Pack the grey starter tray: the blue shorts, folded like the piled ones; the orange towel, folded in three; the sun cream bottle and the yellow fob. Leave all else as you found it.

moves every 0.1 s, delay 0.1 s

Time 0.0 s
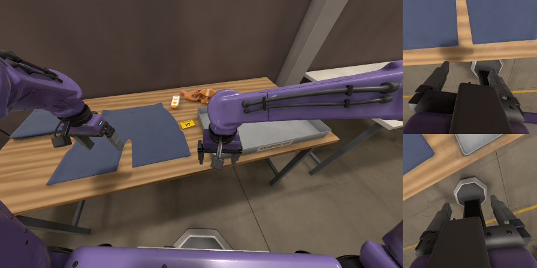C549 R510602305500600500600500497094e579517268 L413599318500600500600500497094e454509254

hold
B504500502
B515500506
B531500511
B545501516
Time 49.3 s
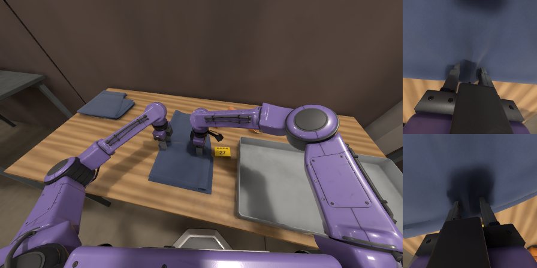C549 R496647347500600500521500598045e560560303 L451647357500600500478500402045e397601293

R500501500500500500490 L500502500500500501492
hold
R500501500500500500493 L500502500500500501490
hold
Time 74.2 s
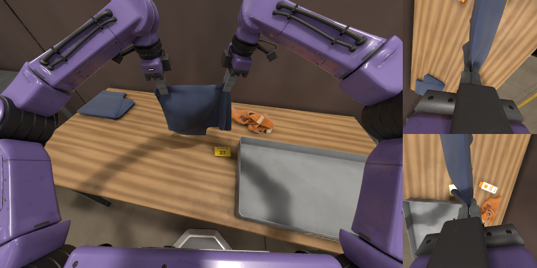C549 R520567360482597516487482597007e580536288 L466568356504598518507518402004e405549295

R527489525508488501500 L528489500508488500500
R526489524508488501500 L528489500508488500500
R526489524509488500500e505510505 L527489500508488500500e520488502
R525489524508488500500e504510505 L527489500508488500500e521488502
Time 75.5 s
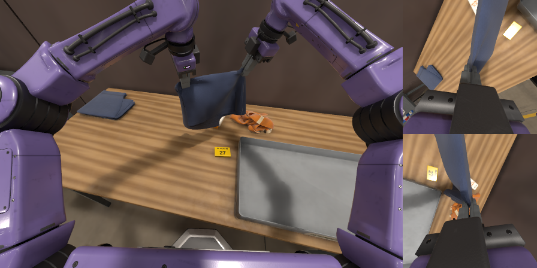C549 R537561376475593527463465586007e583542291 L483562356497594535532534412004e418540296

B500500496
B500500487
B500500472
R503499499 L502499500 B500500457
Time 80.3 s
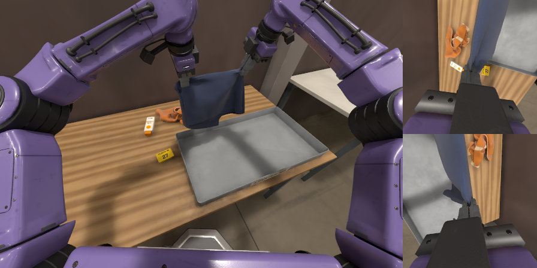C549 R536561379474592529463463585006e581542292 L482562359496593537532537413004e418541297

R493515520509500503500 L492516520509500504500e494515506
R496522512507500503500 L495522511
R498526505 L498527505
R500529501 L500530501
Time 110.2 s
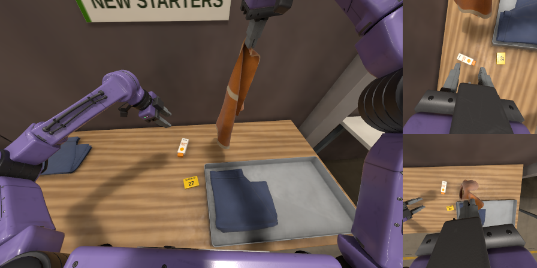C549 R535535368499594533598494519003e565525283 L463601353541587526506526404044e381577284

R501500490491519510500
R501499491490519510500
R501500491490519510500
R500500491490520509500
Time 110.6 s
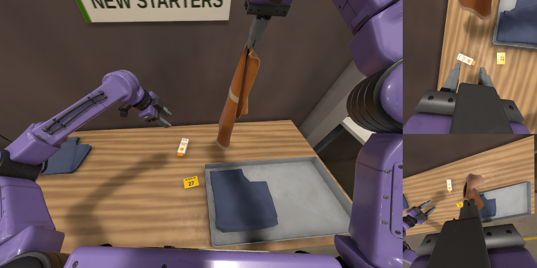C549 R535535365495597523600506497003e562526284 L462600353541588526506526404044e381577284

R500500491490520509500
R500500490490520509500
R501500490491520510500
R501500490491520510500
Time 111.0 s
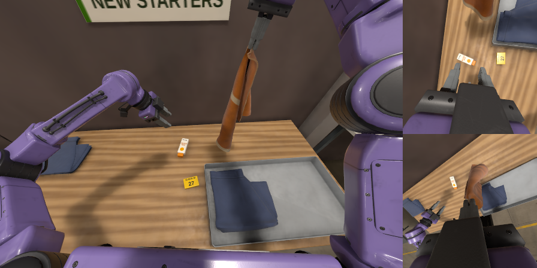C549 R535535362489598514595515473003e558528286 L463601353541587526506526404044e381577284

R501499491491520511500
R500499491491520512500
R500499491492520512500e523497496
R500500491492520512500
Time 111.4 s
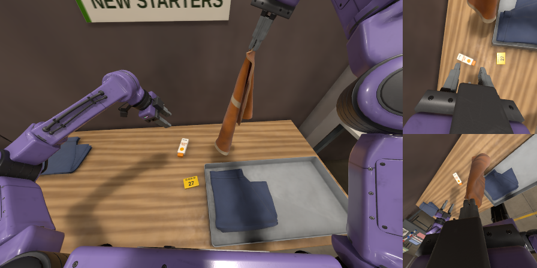C549 R535535359479597508584522451003e560528286 L462601353541587526506526404044e381577284

R501500491493519512500
R501499492493519512500
R501499492493520512500
R500499492492520512500
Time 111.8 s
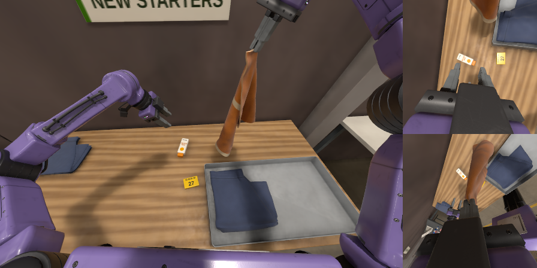C549 R535535356468595506568527432003e569526283 L462600353541587526506526404044e381577284

R500499492492520512500
R501500492492519512500
R501499493493519512500
R502500493493520512500
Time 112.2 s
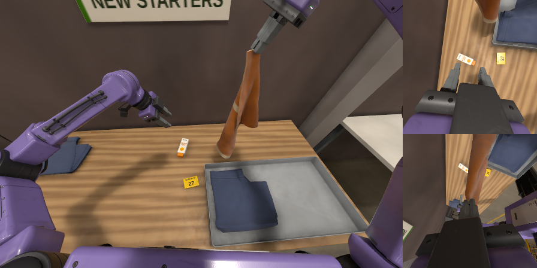C549 R535535354458591506549528418003e578525279 L463600353541587526506526404044e381577284

R501499493493520512500
R501500493492520512500
R501499493492519511500e524501485
R501500494493516510500e521502487
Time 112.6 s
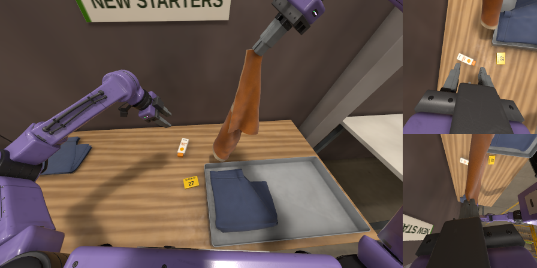C549 R535535352447584510523525406003e586524274 L462600353541587526506526404044e381577284

R501500495495513508500e517502489
R501500497
hold
hold
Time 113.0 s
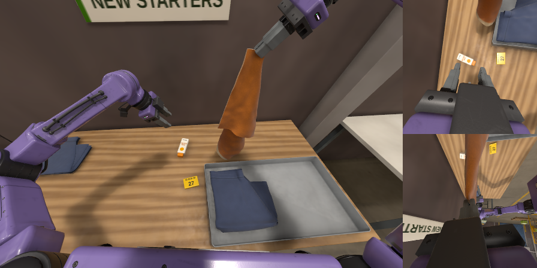C549 R535535350442580513508521403003e592524270 L462600353541588526506526404044e381577284

hold
hold
hold
hold
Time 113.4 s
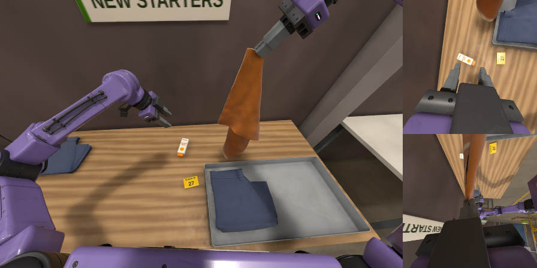C549 R536535350441580513507521403003e592524270 L463600353541587526506526404044e381577284

hold
R500500500500501500500
hold
hold
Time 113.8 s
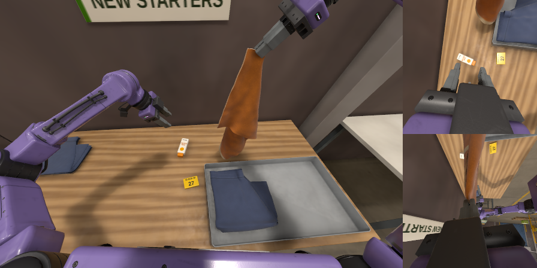C549 R536535350441580513507521403003e592524270 L462600353541587526506526404044e381577284

hold
R500499499
hold
hold
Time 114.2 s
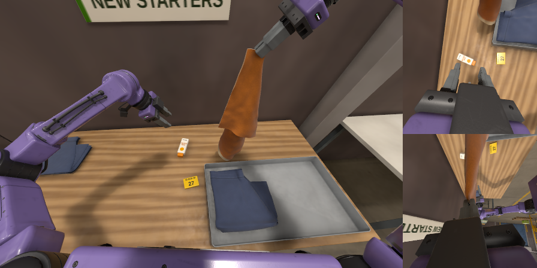C549 R536535350442580513507521402003e592524270 L462600353541587526506526404044e381577284

hold
hold
hold
hold
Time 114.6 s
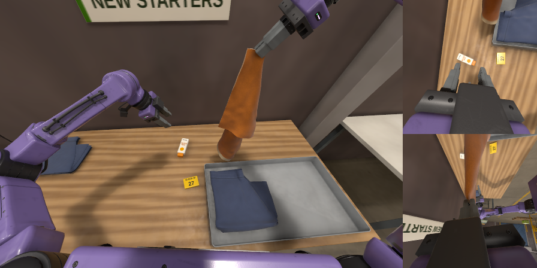C549 R536535350442580513507521402003e592524269 L462600353541587526506526404044e381577284

hold
hold
hold
hold
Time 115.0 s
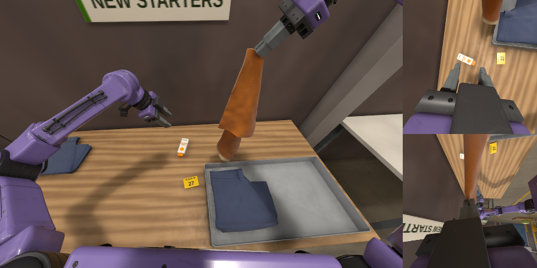C549 R536535350442580513507521402003e592524269 L462600353541587526506526404044e381577284

hold
hold
hold
hold
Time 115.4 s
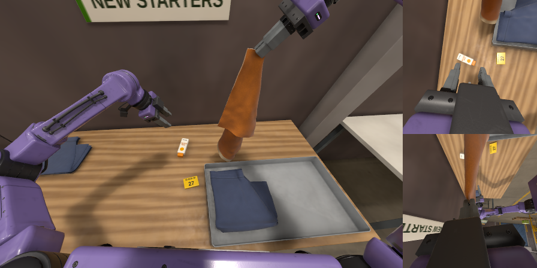C549 R536535350442580513507521402003e592524269 L462600353541587526506526404044e381577284

hold
hold
hold
hold
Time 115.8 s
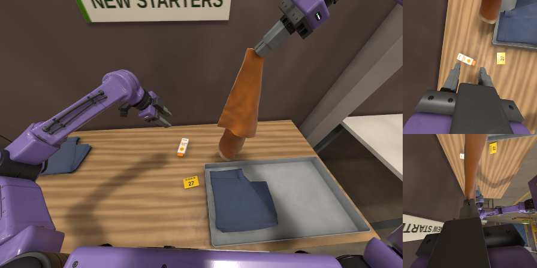C549 R536535350442580513507521402003e592524269 L462600353541587526506526404044e381577284

hold
hold
hold
L503499498500501497500
L507499496499501493500
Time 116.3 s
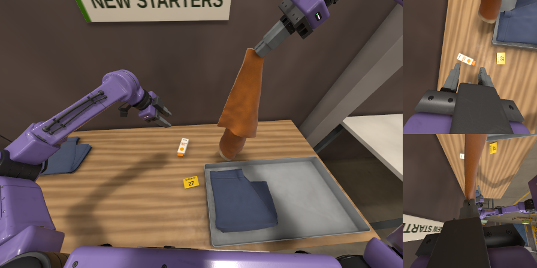C549 R536535350442580513507521402003e592524269 L462600353541587526506526404044e381577284

L512499493497502488500
L516498491496503484500
L519498490495504482500
L521498490495504481500
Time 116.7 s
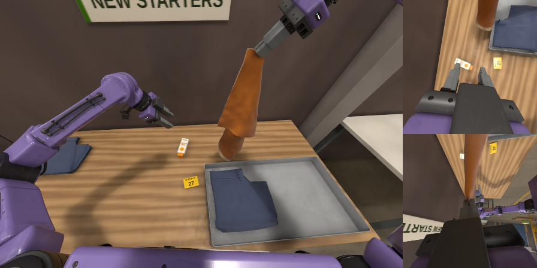C549 R536535350441580513507521402003e592524269 L466600351550583523507523403044e380579283

L522498491495504481500
L523498491495503480500
L523498492495503480500e500518497
L523498493495503480500
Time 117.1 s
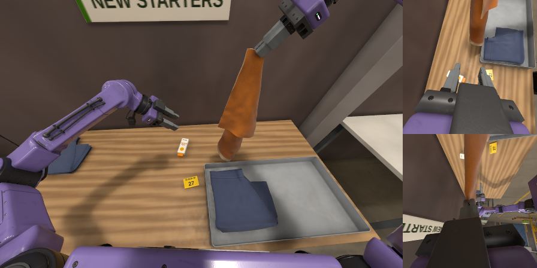C549 R536535350442580513507521402003e592524269 L473599348568572516507516401044e379582281

L524498494496503480500
L525498495496502480500
L526498495497501480500
L527498494496501480500
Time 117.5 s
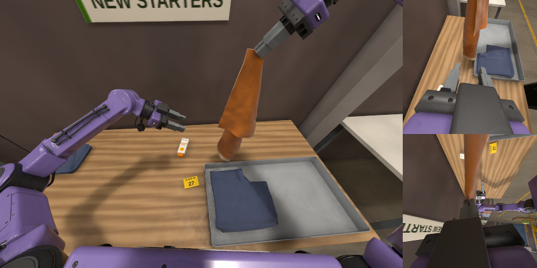C549 R536535350442580513507521402003e592524269 L481599346583555510506509401044e379589281

L527498495497501480500
L527498495497501480500
L523498497497501483500e509524501
L518498498498500487500e509521501
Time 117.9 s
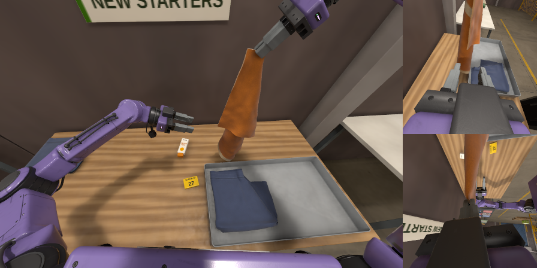C549 R536535350442580513507521402003e592524269 L489598344592538508507504400044e381595281

L511499499499500492500e506515500
Le503507500
hold
hold
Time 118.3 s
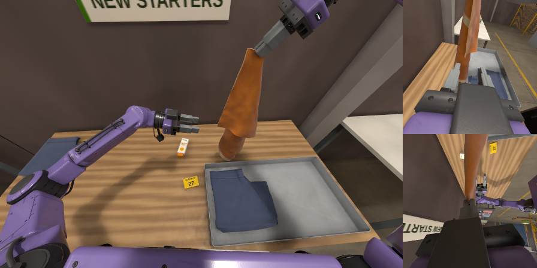C549 R536535350441580513507521402003e592524269 L494598344597524506506501400044e384600281

L505499503500501500500
L512498507500503500497
L522498512500505500500
L530498515500507500497
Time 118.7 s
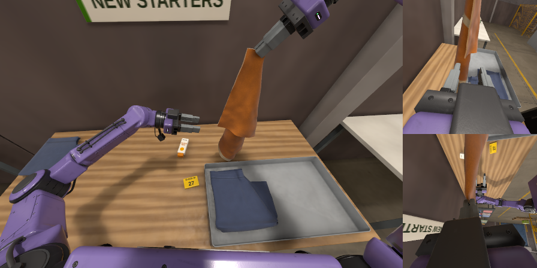C549 R536535350442580513507521403003e592524270 L496597345597524505505501400043e385601283

L537499513500507500500
L540500510500506500500
L541503504500504500500e533504521
L539506501
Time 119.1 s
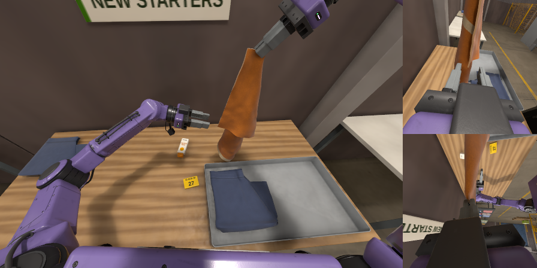C549 R536535350442580513507521402003e592524269 L506597349597524498497501400040e395601291

L534508498
L526508498
L516505498
hold
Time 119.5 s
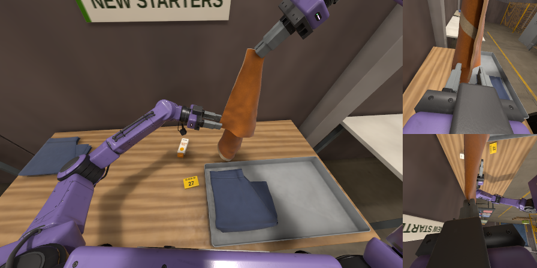C549 R536535350442580513507521402003e592524269 L517599349597524496495500400040e404603296

hold
L499499500500500500480
hold
hold
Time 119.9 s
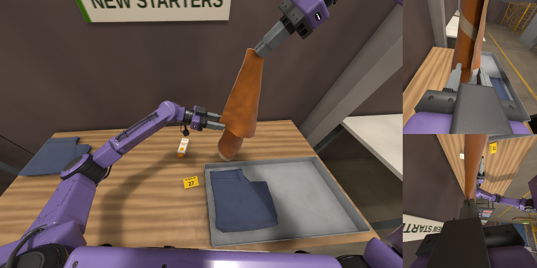C549 R536535350442580513507521402003e592524269 L520600349597524496496501400039e405603296

L500500500
L500500500500500500480
hold
L500500499
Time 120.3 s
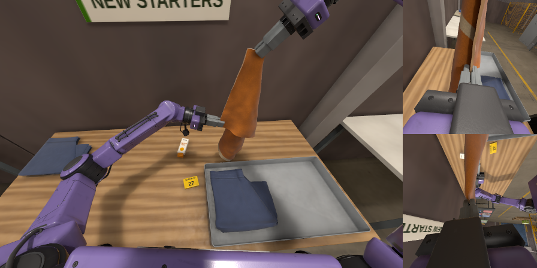C549 R536535350441580513507521402003e592524269 L520600349597524496496501400003e405603296

hold
hold
hold
hold
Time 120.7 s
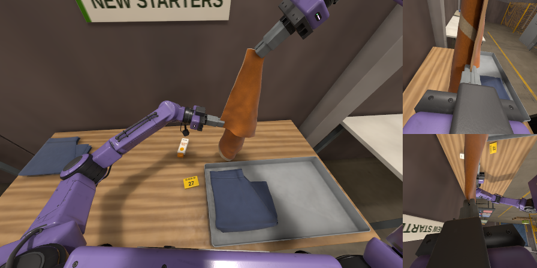C549 R536535350442580513507521402003e592524269 L520600349597524496496501400003e405603296

hold
hold
hold
hold
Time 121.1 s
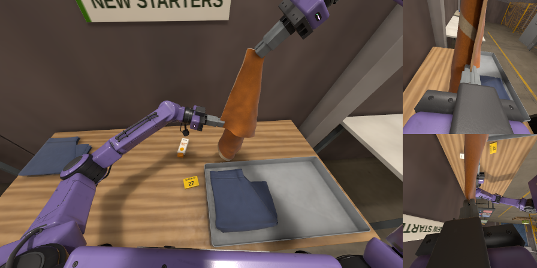C549 R536535350442580513507521402003e592524269 L520600349597524496496501400003e405603296

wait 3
R500499498499500501500 L492498498500499503500
R500499497499500503500 L484495496500499506500
R499500494498499505500 L471490492500499511500e476478495
R498500491497499507500 L463486489500499515500e472471493
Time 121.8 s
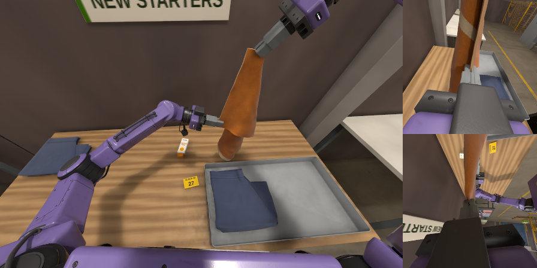C549 R536535350441580513507521402003e593524269 L518600348596526497496500400003e403601296

R498501489496498508500 L457483487501499518500e470466491
R498501488496498508500 L456480487501499519500e472464490
R499502488496498508500 L456478486500499519500
R499502489496499508500 L458476486500499520500
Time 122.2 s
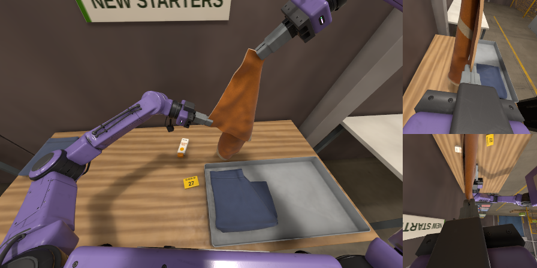C549 R535536347434575509507518402003e596526268 L505595345590543499498501400003e393591293

R498503489496499509500 L458475486500499520500
R498504489496499509500 L460472486500499520500
R498505489496499509500 L461470486500498520500
R499507488496499509500 L463468486499498520500e495466494
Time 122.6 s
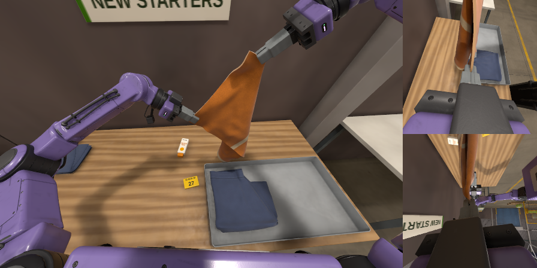C549 R534537343427568505507514401003e601529266 L492587340579561500499501400003e386579290

R499508488496499509500 L465467486499498521500e499467496
R499509488496499509500 L468467486499499521500
R498511489495499509500 L470466487500499521500
R498512489495499509500 L473465487499498521500
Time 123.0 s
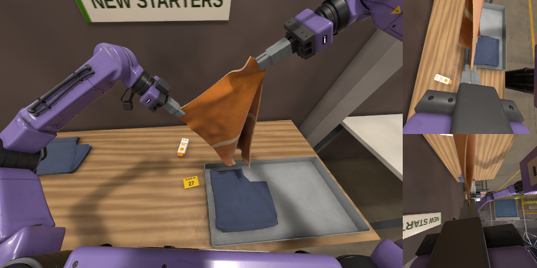C549 R534539339420561501507511401003e606532264 L480576336563578501501500400003e385568288

R498514488495499509500 L477465487499498521500
R498515488496499509500 L482466486499498521500
R499517488496499509500 L487467486499498521500
R499518488496499509500 L490468487499498521500
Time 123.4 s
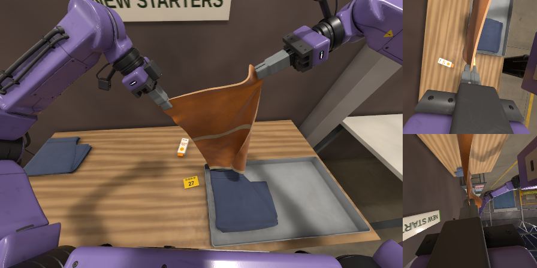C549 R533543336415552498507506400003e611537262 L472565332544590502503500400003e388555287

R499520488495500509500 L493469487499498521500e526458497
R499521488495500509500 L494471488499498521500e527459495
R499519490496500508500 L495475490499499518500
R499515492497500506500 L496481493500499514500
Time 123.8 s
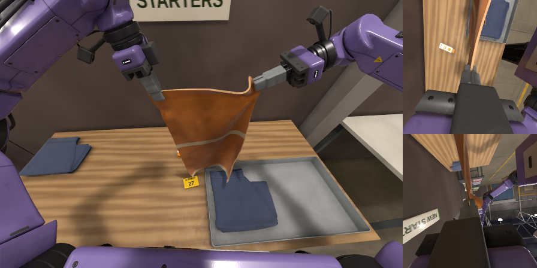C549 R532550332410543495507502400003e616543260 L469555327521598501505500400003e395542286

R499510495 L497488496500499508500
hold
hold
hold
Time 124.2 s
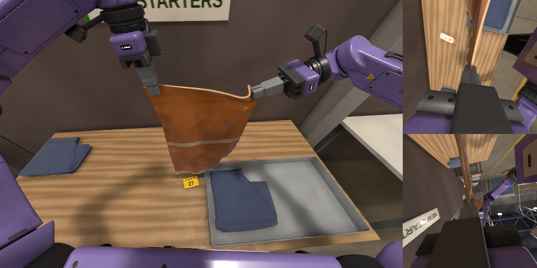C549 R532554330407537494506500400003e619546258 L467550326509600501506501400003e400534284

hold
hold
hold
hold
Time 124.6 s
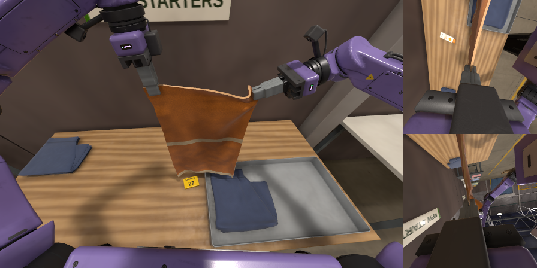C549 R532554330408538494507500400003e619546258 L467550325509600501506500400003e401534283

L500499499
hold
R501500500
hold
